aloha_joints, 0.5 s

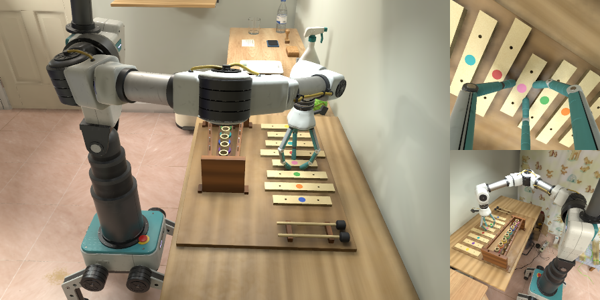R joints 105 28 -109 77 -80 77 -43, 628 -80 24, 0 0 -100, 0 -100 0, 37, tips 0 -28 199, 19 13 198, -19 13 198. Torso joints 251. Base. Camera 433 -977 699, -2 82 -57, 100 3 0
[1.831, 0.484, -1.901, 1.343, -1.398, 1.336, -0.749, 0.21, 0.000, -0.028, 0.199, 0.019, 0.013, 0.198, -0.019, 0.013, 0.198, 0.251, 0.000, 0.000, 0.000]

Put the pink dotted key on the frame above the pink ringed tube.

[1.978, 0.576, -1.877, 1.476, -1.330, 1.444, -0.719, 0.12, 0.000, -0.019, 0.197, 0.017, 0.006, 0.197, -0.017, 0.006, 0.197, 0.252, 0.000, 0.000, 0.000]
